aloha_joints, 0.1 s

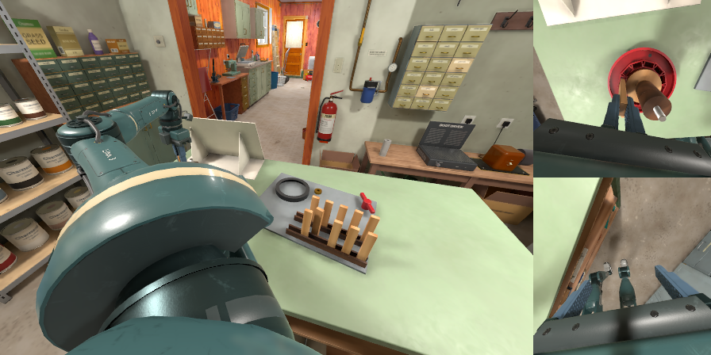R joints 131 42 -125 120 -66 72 -115, 379 -171 1079, 0 0 -100, 0 -100 0, 110. L joints 85 115 -86 56 -88 91 -30, 76 786 1028, 0 0 -100, 48 -88 0, 11. Torso joints 447. Base. Head 63 35. Camera 70 78 1392, 37 72 -58, 89 -46 0
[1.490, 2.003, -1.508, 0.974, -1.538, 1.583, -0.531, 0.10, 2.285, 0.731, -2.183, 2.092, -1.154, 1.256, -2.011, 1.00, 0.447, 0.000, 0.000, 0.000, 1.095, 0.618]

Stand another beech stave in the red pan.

[1.499, 2.001, -1.540, 0.975, -1.528, 1.561, -0.529, 0.00, 2.285, 0.731, -2.184, 2.091, -1.154, 1.256, -2.011, 1.00, 0.447, 0.000, 0.000, 0.000, 1.094, 0.618]
